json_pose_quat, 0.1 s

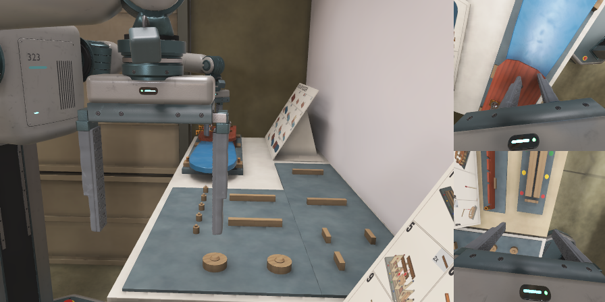R 642 -418 176, 0 0 -100, -96 -28 0, 128. L 354 580 78, 0 0 -100, -64 -77 0, 43. Base. Camera 837 -777 360, -29 93 -24, 95 30 2
{"right": {"position": [0.642, -0.418, 0.176], "rotation": [0.000, 0.799, -0.602, 0.001], "gripper": 0.128}, "left": {"position": [0.354, 0.580, 0.078], "rotation": [0.001, -0.941, 0.338, 0.000], "gripper": 0.043}, "base": [0.000, 0.000, 0.000]}

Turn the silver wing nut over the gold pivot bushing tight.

{"right": {"position": [0.641, -0.419, 0.177], "rotation": [0.000, 0.798, -0.602, 0.002]}, "left": {"position": [0.325, 0.590, 0.078], "rotation": [0.001, -0.951, 0.308, 0.001]}}
